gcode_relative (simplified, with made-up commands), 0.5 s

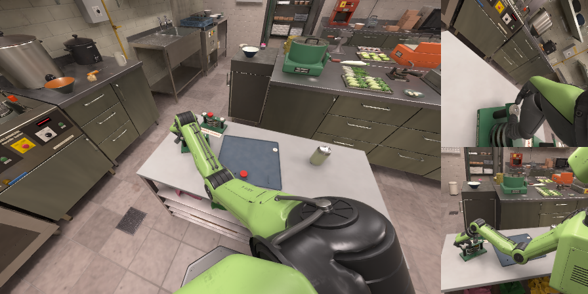R 705 -126 78, 16 -27 -95, 88 48 1, 13, tips 18 27 107, 18 67 108, 6 43 74, -10 40 66. Head -28 49. Camera 119 -37 633, 58 -31 -75, -48 -88 0

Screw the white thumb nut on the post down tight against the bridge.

G91 G1 X-0.3 Y0.2 Z0.0 A-1.4 B-0.5 C1.7 S6.5
M100 (thumb) -0.1 4.7 -2.4
M100 (index) 1.2 -7.1 -2.5
